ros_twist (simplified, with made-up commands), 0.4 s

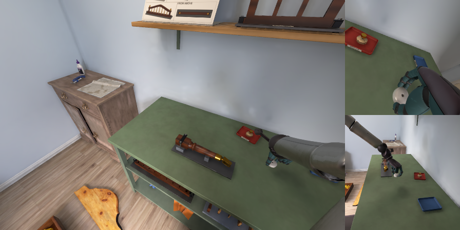R 591 -46 102, 1 0 -100, 82 -57 0, 35, tips 15 20 125, 24 68 125, 6 72 125, -10 42 56, -22 42 51. Base. Camera 17 196 704, 68 38 -63, 49 -87 0

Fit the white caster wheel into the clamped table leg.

twist: {linear: {x: -0.122, y: 0.187, z: -0.005}, angular: {x: -0.02, y: 0.00, z: 0.22}}
gripper: {position: 0.021}
thumb: {thumb_x: 0.000, thumb_y: 0.000, thumb_z: 0.000}
index: {index_x: 0.000, index_y: 0.000, index_z: 0.000}
middle: {middle_x: 0.000, middle_y: 0.000, middle_z: 0.000}
ring: {ring_x: 0.000, ring_y: 0.000, ring_z: 0.000}
little: {little_x: 0.000, little_y: 0.000, little_z: 0.000}
cmd_vel: {linear: {x: 0.000, y: 0.000}, angular: {z: 0.000}}
